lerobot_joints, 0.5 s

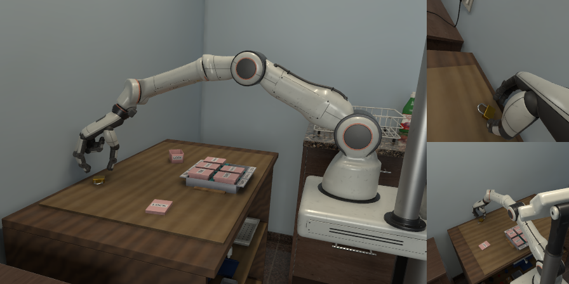R joints 2 57 53 17 50 -65, 879 64 69, -1 0 -100, 84 54 -1, 53, tips 21 29 177, 34 103 178, 9 104 178, -14 57 94, -30 55 85. Torso joints 502. Base. Camera 153 1012 459, 30 -92 -25, -95 -32 4
{"j1.pos": 2.0, "j2.pos": 56.9, "j3.pos": 52.5, "j4.pos": 16.5, "j5.pos": 49.9, "j6.pos": -64.5, "grip.pos": 39, "thumb_x.pos": 21.3, "thumb_y.pos": 29.3, "thumb_z.pos": 176.7, "index_x.pos": 33.7, "index_y.pos": 103.4, "index_z.pos": 177.8, "middle_x.pos": 9.3, "middle_y.pos": 103.8, "middle_z.pos": 178.1, "ring_x.pos": -13.7, "ring_y.pos": 57.3, "ring_z.pos": 94.2, "little_x.pos": -30.2, "little_y.pos": 55.2, "little_z.pos": 85.0, "t1.pos": 502.3, "forward.pos": 0.0, "left.pos": 0.0, "turn_left.pos": 0.0}

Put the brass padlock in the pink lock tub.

{"j1.pos": 2.0, "j2.pos": 59.4, "j3.pos": 53.5, "j4.pos": 19.7, "j5.pos": 46.4, "j6.pos": -66.4, "grip.pos": 39, "thumb_x.pos": 21.4, "thumb_y.pos": 29.8, "thumb_z.pos": 177.0, "index_x.pos": 33.7, "index_y.pos": 103.0, "index_z.pos": 178.1, "middle_x.pos": 9.2, "middle_y.pos": 103.5, "middle_z.pos": 178.1, "ring_x.pos": -13.7, "ring_y.pos": 57.3, "ring_z.pos": 94.4, "little_x.pos": -30.0, "little_y.pos": 55.2, "little_z.pos": 85.0, "t1.pos": 502.4, "forward.pos": 0.0, "left.pos": 0.0, "turn_left.pos": 0.0}
